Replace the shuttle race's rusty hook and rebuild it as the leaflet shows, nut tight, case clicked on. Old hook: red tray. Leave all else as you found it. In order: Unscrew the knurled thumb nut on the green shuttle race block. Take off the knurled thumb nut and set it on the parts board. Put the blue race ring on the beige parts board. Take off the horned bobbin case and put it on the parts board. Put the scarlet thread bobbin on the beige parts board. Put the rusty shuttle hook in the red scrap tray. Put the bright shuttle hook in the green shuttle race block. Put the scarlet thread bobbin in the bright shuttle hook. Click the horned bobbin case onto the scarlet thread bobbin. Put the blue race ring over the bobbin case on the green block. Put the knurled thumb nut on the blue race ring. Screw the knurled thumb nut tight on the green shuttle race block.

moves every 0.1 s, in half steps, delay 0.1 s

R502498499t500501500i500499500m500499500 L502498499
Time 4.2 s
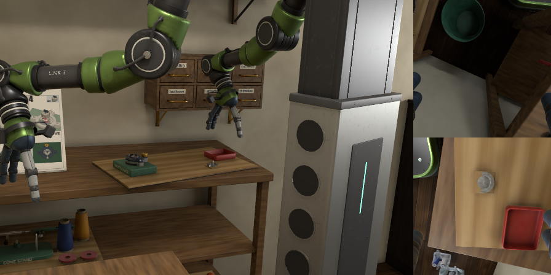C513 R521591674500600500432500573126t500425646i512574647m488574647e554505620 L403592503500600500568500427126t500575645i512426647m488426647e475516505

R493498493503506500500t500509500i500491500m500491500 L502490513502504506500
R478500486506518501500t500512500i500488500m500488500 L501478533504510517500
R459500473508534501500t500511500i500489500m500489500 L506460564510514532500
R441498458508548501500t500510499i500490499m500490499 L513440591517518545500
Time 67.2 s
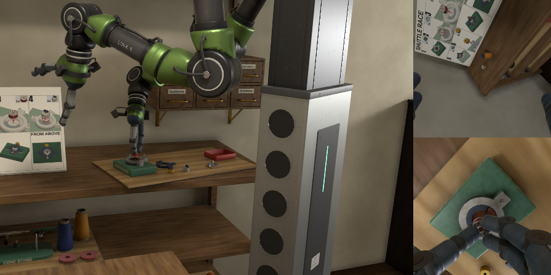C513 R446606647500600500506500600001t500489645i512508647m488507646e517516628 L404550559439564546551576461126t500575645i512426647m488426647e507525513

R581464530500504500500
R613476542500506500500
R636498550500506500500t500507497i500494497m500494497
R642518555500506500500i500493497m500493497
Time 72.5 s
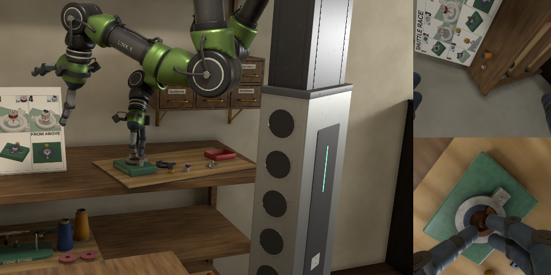C513 R447610647501600507515493599008t500488645i512512646m488513646e520518625 L404550559439564546551576461126t500575645i512426647m488426647e507525513

Rt500501500i500499500m500498500
Rt500502499i500498499m500498500
Rt500505498i500496499m500496499
Rt500508497i500494498m500495498
Rt500497501i500501501m500500501
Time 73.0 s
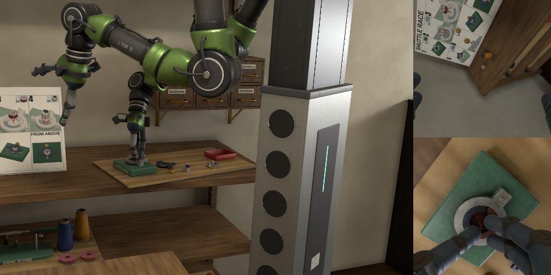C513 R447611647501600507515493599003t500490644i512510646m488511646e519518625 L404550559439564546551577461126t500575645i512426647m488426647e507525513

Rt500496502i500501501m500498501
Rt500495502i500503501m500499502
Rm500496500
Rm500496500
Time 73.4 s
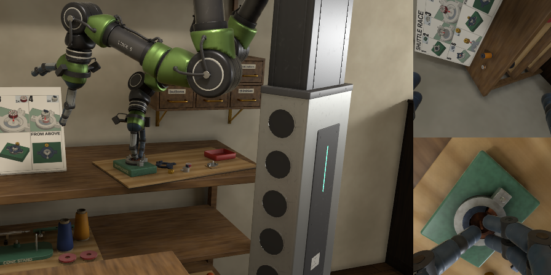C513 R447611647501600507515493599002t500490645i512510646m488509646e519518625 L404550559439564546551576461126t500575645i512426647m488426647e507525513

Rt500501500i500498500m500499500
Rt500503499i500497499m500499499
R503498499
Ri500497499m500499499
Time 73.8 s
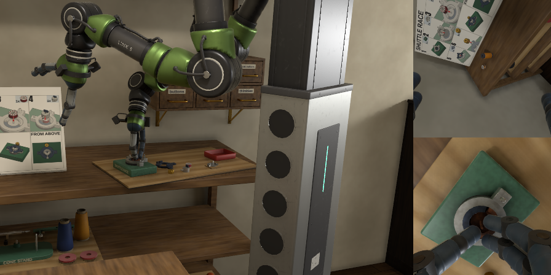C513 R447611647501600507515493599000t500490645i512510646m488506646e519518625 L404550559439564546551576461126t500575645i512426647m488426647e507525513

R501494498
R501492498
R501488498
R503484499
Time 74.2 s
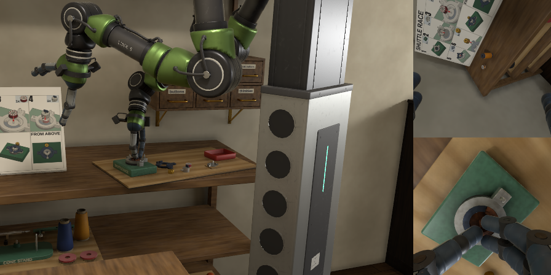C513 R447610647501600507515493599000t500492644i512507645m488505645e520518625 L404550559439564546551576461126t500575645i512426647m488426647e507525513

R502482501
Rt500500501i500499501m500499501
Rt500502501i500498501
R503498499i500497501
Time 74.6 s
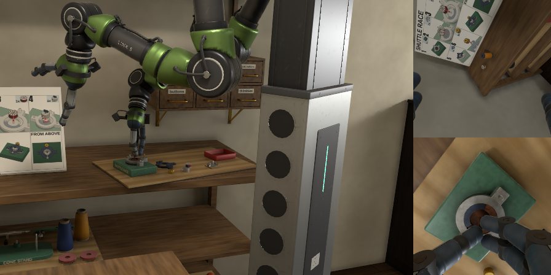C513 R447608647501600507515493599000t500492644i512507645m488505646e521518625 L404550559439564546551576461126t500575645i512426647m488426647e507525513

Rt500499500i500500501
Rt500502499i500498499m500497499
Rt500501499i500500499m500498499
Rt500498500i500503500m500503500
Rt500494501i500507501m500508501
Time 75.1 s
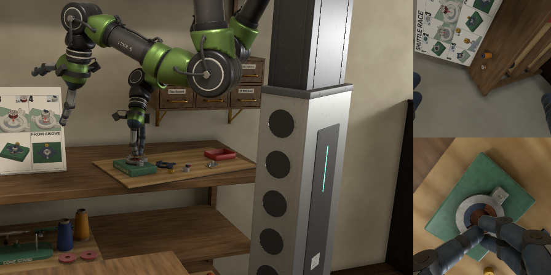C513 R447608647501600507515493599000t500493644i512505646m488504646e521518625 L404550559439564546551576461126t500575645i512426647m488426647e507525513

R502498501t500493501i500507501
Ri500505500m500506500
hold
hold
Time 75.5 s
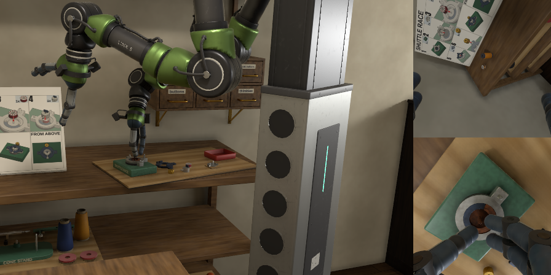C513 R447608647501600507515493599008t500487645i512512647m488511647e521518625 L404550559439564546551576461126t500575645i512426647m488426647e507525513

hold
R501506498t500501500i500499500m500499500
R502512496t500504498i500497499m500497499
R500516496t500502500i500499500m500499500
R501514498t500503499i500498499m500498499
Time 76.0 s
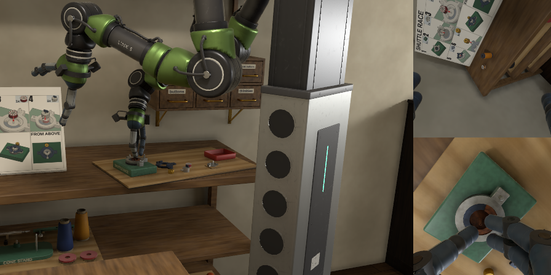C513 R447609647501600507515493599005t500488645i512511646m488511646e520518625 L404550559439564546551576461126t500575645i512426647m488426647e507525513

hold
Rt500499501i500500501m500500501
Ri500501501m500501501
hold
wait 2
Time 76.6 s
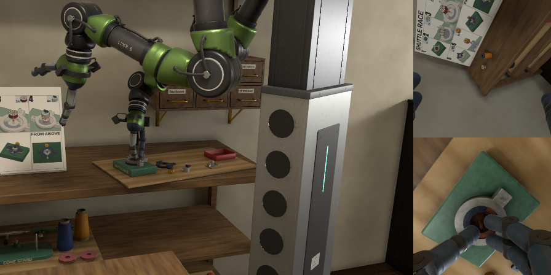C513 R447611646501600507515493599005t500489645i512511647m488511647e519518625 L404550559439564546551576461126t500575645i512426647m488426647e507525513

R501500498t500499500
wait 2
Rt500503500i500496500m500496500
R500500500t500504500i500495500m500495500
Rt500504500i500495500m500495500
Rt500504500i500495500m500495500
Rt500501499i500498499m500499499
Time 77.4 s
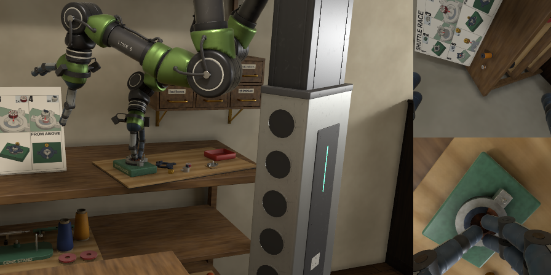C513 R446611646501600507515493599000t500492645i512507647m488507647e519517625 L404550559439564546551576461126t500575645i512426647m488426647e507525513

Rt500501499i500498498
Rt500504499i500495498m500497499
hold
Ri500496499
hold
hold
R503498499
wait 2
R503496499
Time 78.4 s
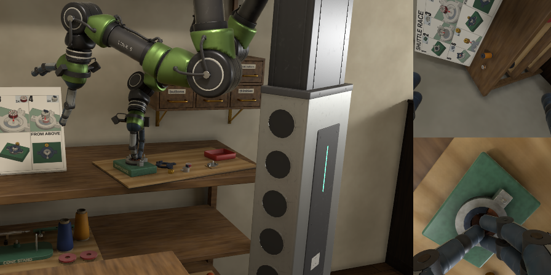C513 R446611646501600507515493599000t500494645i512506647m488504646e519518625 L404550559439564546551576461126t500575645i512426647m488426647e507525513

R503494499
R501492498
R501492498
R501490498
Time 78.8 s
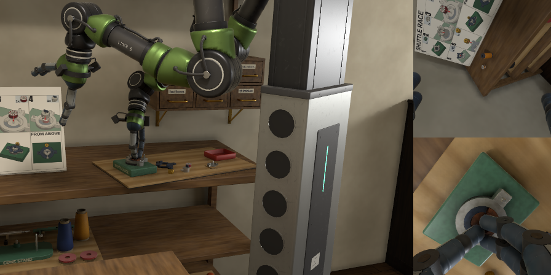C513 R446610646501600507515493599000t500494645i512506647m488504646e519518625 L404550559439564546551576461126t500575645i512426647m488426647e507525513

R503488499
R503486499
hold
R502492501
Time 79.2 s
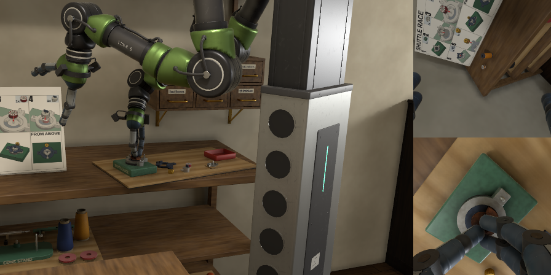C513 R446608646501600507515493599000t500494645i512506647m488504646e520518625 L404550559439564546551576461126t500575645i512426647m488426647e507525513

hold
hold
hold
R516480509500508500500
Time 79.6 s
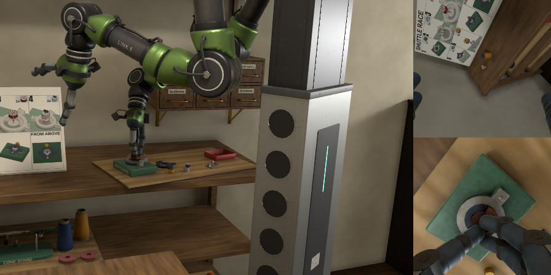C513 R446608647501600507515493599000t500494645i512506647m488504646e520518625 L404550559439564546551576461126t500575645i512426647m488426647e507525513

R534460522500516500500
R565446542500526500500
R589446560502532501500
R609460575502536501500
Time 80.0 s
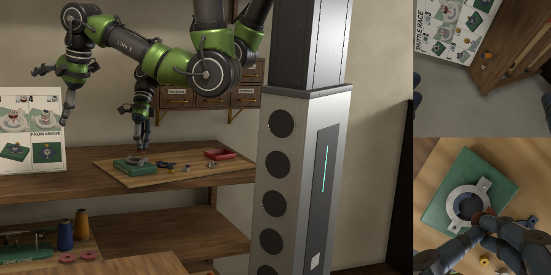C513 R452602651501600507524493597000t500494645i512506647m488504646e526521623 L404550559439564546551576461126t500575645i512426647m488426647e507525513

R618476583500538500500
R621492587501538498500
R621504587501538498500
R620514584501536498500
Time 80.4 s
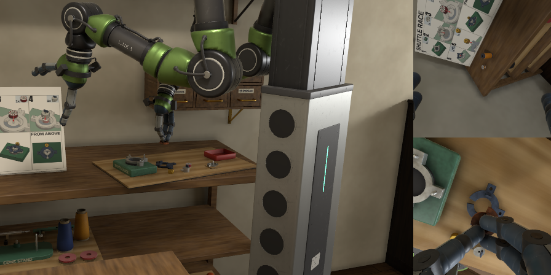C513 R471598664502600506544493590000t500494645i512506647m488504646e540525621 L404550559439564546551577461126t500575645i512426647m488426647e507525513

R620522584501536498500
R620528584501536498500
R622532585501538498500
R620534584503538499500
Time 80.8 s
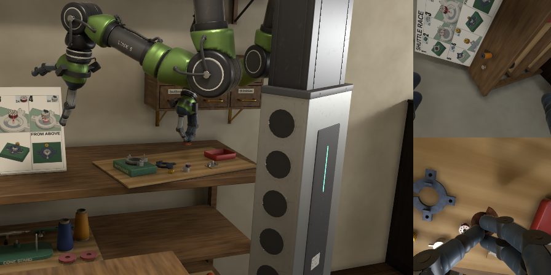C513 R490602678504600505561494579000t500494645i512506647m488504646e547526620 L404550559439564546551577461126t500575645i512426647m488426647e507525513

R619534582503538499500
R612532578503536499500
R602528572501536498500
R585520560501532498500
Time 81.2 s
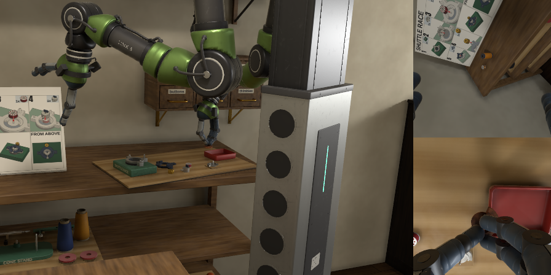C513 R509607692505600504576493564000t500494645i512506647m488504646e550526623 L404550559439564546551576461126t500575645i512426647m488426647e507525513

R569514546501526498500
R544506528503516499500
hold
hold
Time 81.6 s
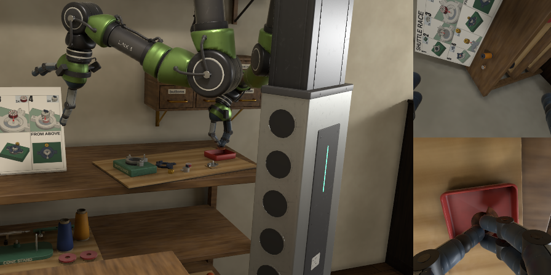C513 R520610699506600504584493553000t500494645i512506647m488504646e551525627 L404550559439564546551576461126t500575645i512426647m488426647e507525513

R503498499500502500500
hold
hold
R505510498
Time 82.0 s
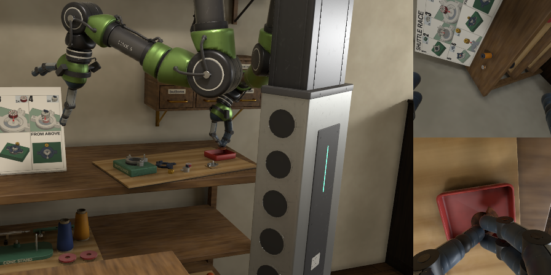C513 R520610700506600504585493552000t500494645i512506647m488504646e551525627 L404550559439564546551576461126t500575645i512426647m488426647e507525513

R507522499
R508532497
R505534498
R503528499
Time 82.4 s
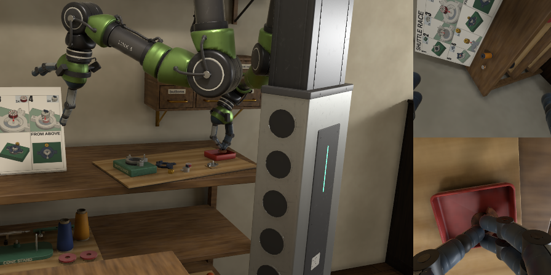C513 R521614700506600504585493552000t500494645i512506647m488504646e551525628 L404550559439564546551576461126t500575645i512426647m488426647e507525513

R501522498
R501514498
R501510498
R501504498
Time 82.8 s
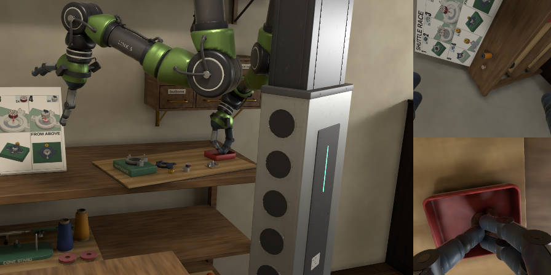C513 R521617700506600504585493552000t500494645i512506647m488504646e551524630 L404550559439564546551576461126t500575645i512426647m488426647e507525513

hold
hold
R501498498i500496498
R501496498t500501499i500498499m500501500
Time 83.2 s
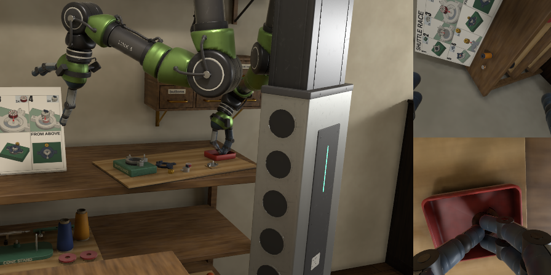C513 R521618700506600504585493552000t500494645i512506647m488504646e551524631 L404550559439564546551576461126t500575645i512426647m488426647e507525513

R501494498t500496500i500503500m500505500
R501492498t500493500i500506500m500508500
R501486498
R500478496500504500500i500504500
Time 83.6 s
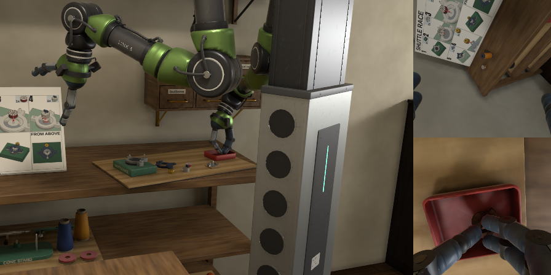C513 R521617700506600504585493552002t500489645i512509647m488509646e551524630 L404550559439564546551576461126t500575645i512426647m488426647e507525513

R495464478500530500500
R487452455500560500500
R475452414500594500500
R467458382500616500500
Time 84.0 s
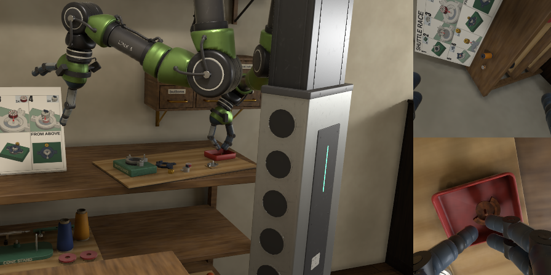C513 R520612696507600502593493535008t500487645i512512647m488512646e552526624 L404550559439564546551576461126t500575645i512426647m488426647e507525513

R462478369502624501500
R464498374502624501500
R469518397503612503500
R474532421503598503500
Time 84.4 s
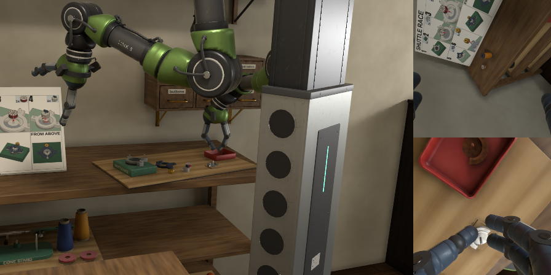C513 R514609676509600497594491468008t500487645i512512647m488512646e560527599 L404550559439564546551577461126t500575645i512426647m488426647e507525513

R483530449503570503500
R491520472501540503500
R497508488
hold
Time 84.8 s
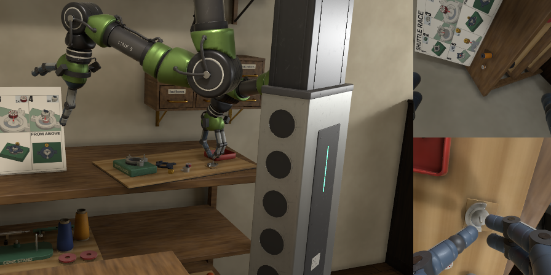C513 R512613668506600496576493436008t500487645i512512647m488512646e567525592 L404550559439564546551576461126t500575645i512426647m488426647e507525513

hold
hold
R501514498t500501500i500499500
R501528498t500504499i500497499m500498499
R501530498t500502500i500498500m500499500
